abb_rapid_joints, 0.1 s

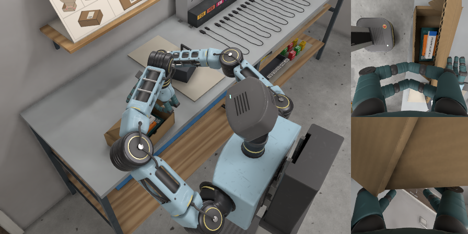R joints 94 32 -110 56 -3 64 55, 610 -66 98, 2 94 -34, -49 31 82, 60, tips 19 -38 131, 19 39 132, -19 38 131, -19 -38 131. L joints 129 9 -98 82 -55 93 71, 416 -30 217, 5 0 -100, 100 -2 5, 0, tips 19 3 107, 19 -6 108, -19 -5 108, -19 4 108. Torso joints 541. Base. Camera -98 549 1122, 39 -49 -78, -81 -58 -3
T_ROB_R: MoveAbsJ [94.0,32.0,-110.2,56.1,-3.0,64.0,55.1], vmax, fine, tool0;
T_ROB_R: g_MoveTo 60.4;
T_ROB_R: Set_thumb [18.6,-37.7,131.1];
T_ROB_R: Set_index [18.6,38.8,131.6];
T_ROB_R: Set_middle [-18.6,37.7,131.0];
T_ROB_R: Set_ring [-18.6,-37.5,130.9];
T_ROB_L: MoveAbsJ [128.6,9.1,-97.7,82.4,-55.1,93.2,70.8], vmax, fine, tool0;
T_ROB_L: g_MoveTo 0.0;
T_ROB_L: Set_thumb [18.6,3.1,107.3];
T_ROB_L: Set_index [18.6,-6.4,107.8];
T_ROB_L: Set_middle [-18.6,-5.4,107.7];
T_ROB_L: Set_ring [-18.6,4.2,107.8];
Set_torso [541.4];
Set_base [0.0,0.0,0.0];

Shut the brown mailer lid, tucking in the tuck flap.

T_ROB_R: MoveAbsJ [93.8,31.4,-110.1,55.1,-3.0,64.9,55.0], vmax, fine, tool0;
T_ROB_R: g_MoveTo 60.6;
T_ROB_R: Set_thumb [18.6,-37.9,131.2];
T_ROB_R: Set_index [18.6,38.8,131.8];
T_ROB_R: Set_middle [-18.6,37.8,131.0];
T_ROB_R: Set_ring [-18.6,-38.2,130.9];
T_ROB_L: MoveAbsJ [129.3,10.8,-98.3,88.4,-57.4,89.3,74.1], vmax, fine, tool0;
T_ROB_L: Set_thumb [18.6,-6.6,99.5];
T_ROB_L: Set_index [18.6,8.1,94.0];
T_ROB_L: Set_middle [-18.6,9.4,94.7];
T_ROB_L: Set_ring [-18.6,-10.6,94.8];
Set_base [0.0,0.1,0.0];
